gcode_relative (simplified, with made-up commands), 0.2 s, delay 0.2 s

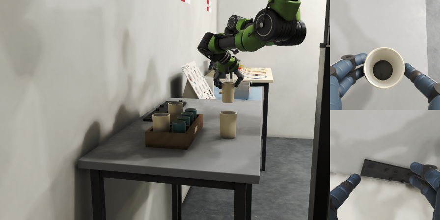R 304 -499 193, 39 15 -91, -27 96 4, 77, tips 0 -48 146, 12 47 147, -12 46 147. L 256 -307 134, -11 -59 -80, -98 19 0, 51, tips 0 34 145, 12 -34 146, -12 -35 147. Base. Camera 452 1235 355, 6 -98 -21, -100 -5 -2

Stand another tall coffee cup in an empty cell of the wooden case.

T1 G91 G1 X0.0 Y0.0 Z0.0 A0.0 B0.0 C0.0 S77.7
T2 G91 G1 X28.4 Y36.9 Z21.0 A0.0 B0.0 C5.3 S36.2
